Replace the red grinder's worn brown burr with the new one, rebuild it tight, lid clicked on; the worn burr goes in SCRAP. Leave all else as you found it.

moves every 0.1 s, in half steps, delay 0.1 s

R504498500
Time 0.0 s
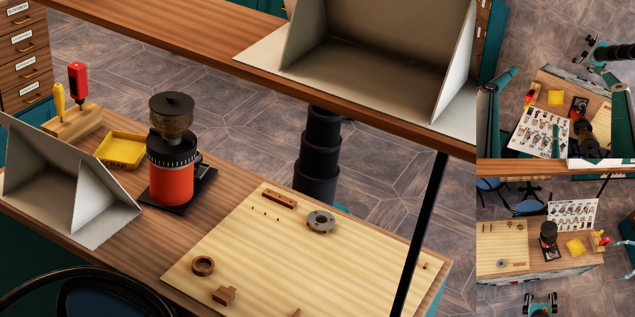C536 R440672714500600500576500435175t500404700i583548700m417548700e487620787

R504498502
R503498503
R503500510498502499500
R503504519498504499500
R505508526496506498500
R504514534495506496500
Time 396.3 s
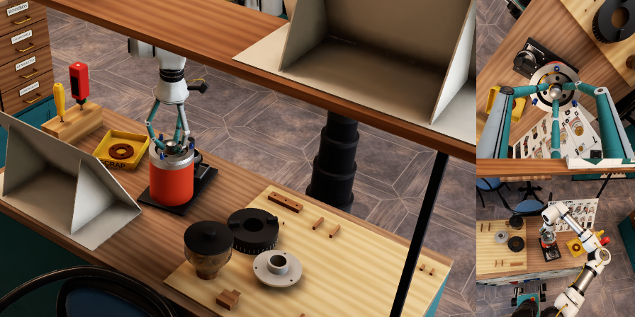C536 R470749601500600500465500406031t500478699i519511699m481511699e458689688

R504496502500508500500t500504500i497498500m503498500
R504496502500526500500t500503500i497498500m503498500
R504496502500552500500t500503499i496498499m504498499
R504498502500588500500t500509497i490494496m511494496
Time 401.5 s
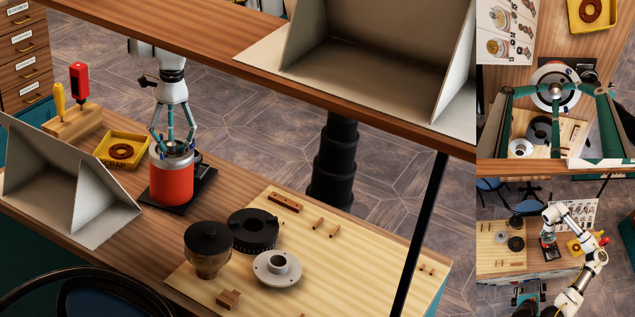C536 R470749601500600500566500575034t500477700i520512700m480512700e459693688

R504496502499358502500
R504496500500358500500
R504498500500358500500
R503498499500358500500
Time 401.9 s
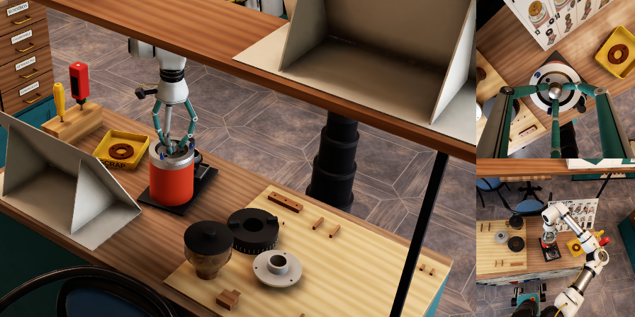C536 R470749601500600500496500600034t500477700i520512700m480512700e459692688

R502498501500358500500
R502498501500358500500
R504498502500356500500e498488506
R504498502500356500500
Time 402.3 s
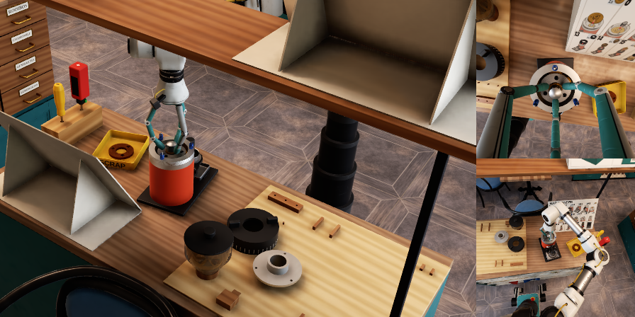C536 R470749601500600500428500569034t500477700i520512700m480512700e459691688

R504496502499356502500
R504496502499358502500
R502496501500358500500
R503498499500358500500
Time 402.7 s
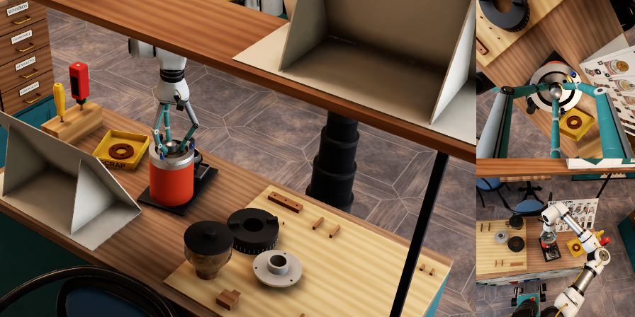C536 R470749601500600500400500500034t500477700i520512700m480512700e458690688

R503498499500358500500
R504498500500358500500
R504496502500358500500
R504496502500364500500
